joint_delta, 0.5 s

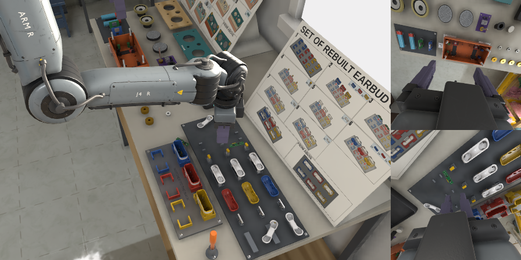R joints -6 4 -3 86 -16 -79 43, 378 -230 823, 0 0 -100, -40 -92 0, 22. L joints -33 -1 2 126 11 -93 -13, 240 270 945, 0 0 -100, 0 -100 0, 94. Torso joints 626. Base. Camera 87 -785 1552, 24 61 -75, 93 -36 0

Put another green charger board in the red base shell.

R580533473378407559414500 L500499500499500501499500
